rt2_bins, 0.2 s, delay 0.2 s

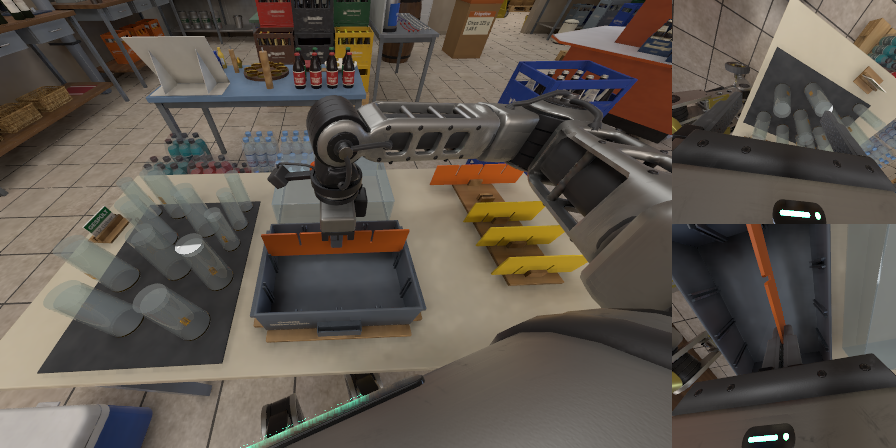R 343 -104 119, 0 0 -100, 96 -28 0, 2. L 355 378 257, 0 0 -100, 100 0 0, 110. Base. Head -19 50. Camera 113 -25 457, 60 -20 -77, -32 -95 0

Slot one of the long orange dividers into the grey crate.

0 128 128 112 129 128 126 255 128 128 128 128 128 128 0 128 128 128 128 128
